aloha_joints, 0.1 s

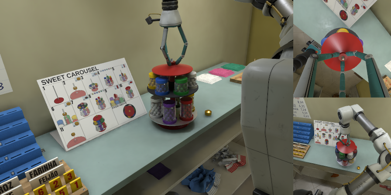R joints 128 47 -107 90 -71 98 -61, 541 -222 281, 2 -4 -100, 21 -98 4, 24, tips 0 -16 198, 17 11 200, -16 11 199. Torso joints 285. Base. Camera -68 427 527, 70 -58 -41, -66 -75 -6
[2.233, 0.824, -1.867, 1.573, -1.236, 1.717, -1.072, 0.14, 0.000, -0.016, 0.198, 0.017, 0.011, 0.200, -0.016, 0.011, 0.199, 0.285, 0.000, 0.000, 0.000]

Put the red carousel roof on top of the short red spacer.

[2.232, 0.823, -1.868, 1.571, -1.235, 1.717, -1.066, 0.15, 0.000, -0.018, 0.198, 0.018, 0.012, 0.199, -0.017, 0.012, 0.199, 0.285, 0.000, 0.000, 0.000]
